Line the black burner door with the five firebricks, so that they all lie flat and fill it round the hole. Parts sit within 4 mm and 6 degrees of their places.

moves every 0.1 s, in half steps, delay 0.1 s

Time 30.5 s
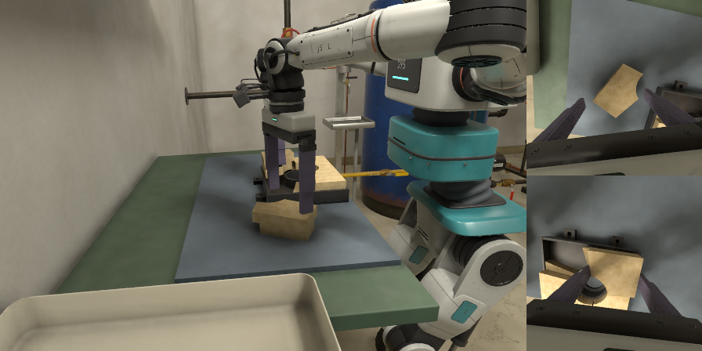C519 R514571481505600496491505599098e542496552 L516569406500600500460500591128e567494351

R500506500504500505500
R500506500504500505500
R500508500504500505500
R500508500
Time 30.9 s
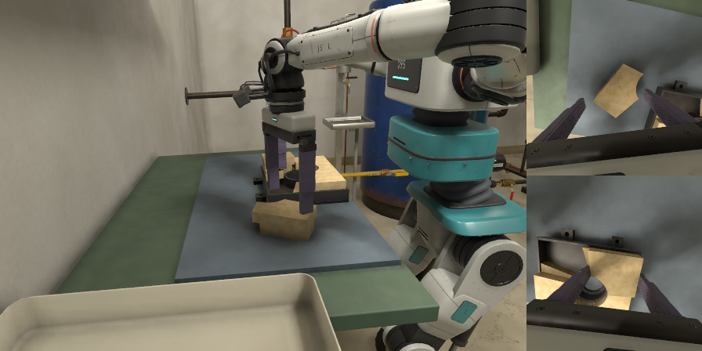C519 R514573481501600499491501600097e541496551 L516569406500600500460500591128e567494351

R500508500
R502508499
R502508499
R502506499
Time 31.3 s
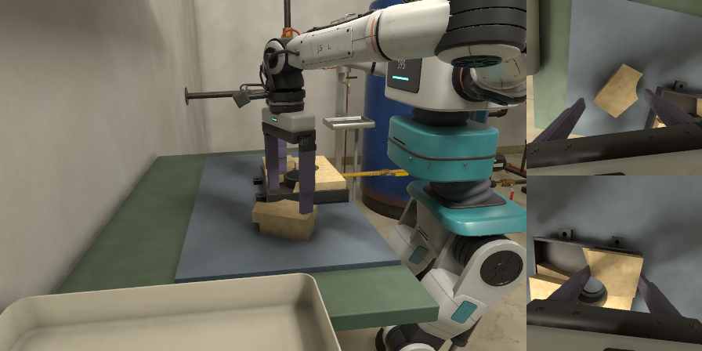C519 R515576481500600499491501600097e541497551 L516569406500600500460500591128e567494351

R500506500
R500506500
hold
hold
